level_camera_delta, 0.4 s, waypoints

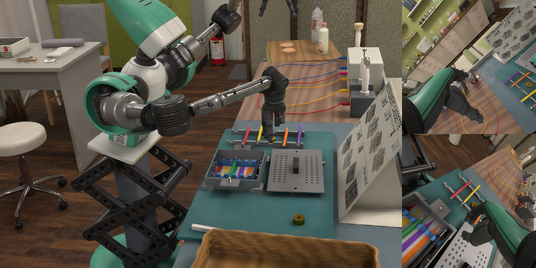R 162 675 1372, -1 98 -20, 3 20 98, 23, tips 15 28 124, 23 66 126, 6 66 125, -10 41 65, -22 38 60. L 238 356 1681, 0 100 0, -93 0 38, 96, tips 15 12 123, 21 -106 124, 4 -106 125, -13 -107 122, -28 -104 102. Base. Camera 765, -3 43 90, 100 8 0

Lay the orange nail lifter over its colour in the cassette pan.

R522500535506563497499t500500500i500500500m500500500r500499501l500500499 L500500500 B500500500
